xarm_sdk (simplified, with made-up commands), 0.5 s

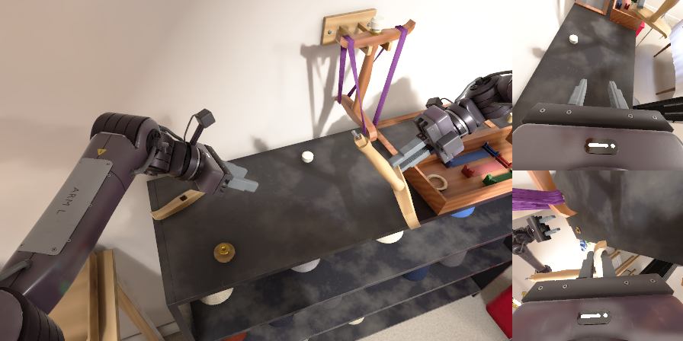R 488 -177 1149, -2 82 -57, -25 -56 -79, 14. L 567 129 1140, 0 -77 -64, -98 -14 16, 41. Base. Camera 130 251 1661, 64 -21 -74, -33 -94 -2
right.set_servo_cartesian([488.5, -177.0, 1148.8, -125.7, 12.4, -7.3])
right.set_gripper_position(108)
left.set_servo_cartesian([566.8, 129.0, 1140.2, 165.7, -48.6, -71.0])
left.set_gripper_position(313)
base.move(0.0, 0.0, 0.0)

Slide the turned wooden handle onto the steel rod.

right.set_servo_cartesian([484.2, -191.8, 1132.8, -143.6, 16.9, -8.9])
right.set_gripper_position(0)
left.set_servo_cartesian([627.6, 241.4, 1104.0, 176.8, -17.5, -70.3])
base.move(-0.1, 0.1, 0.0)
